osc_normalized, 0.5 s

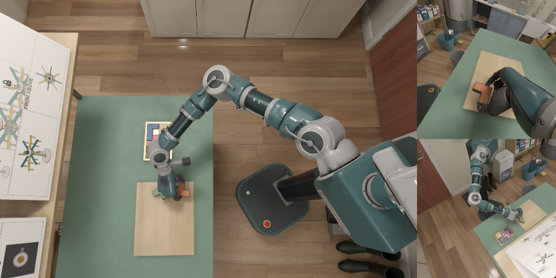R 454 -279 61, -28 22 -94, 63 78 0, 30, tips 15 15 124, 15 77 125, 6 44 65, -10 41 58, -22 41 52. Base. Camera 400 -165 1172, -13 -21 -97, -86 50 0

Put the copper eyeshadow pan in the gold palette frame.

[0.017, -0.105, 0.024, 0.003, 0.003, -0.173, 0.68, 0.000, 0.000, 0.000, 0.000, 0.000, 0.000, 0.000, 0.006, -0.005, -0.003, 0.003, -0.006, -0.001, 0.005, -0.007, 0.000, 0.000, 0.000]
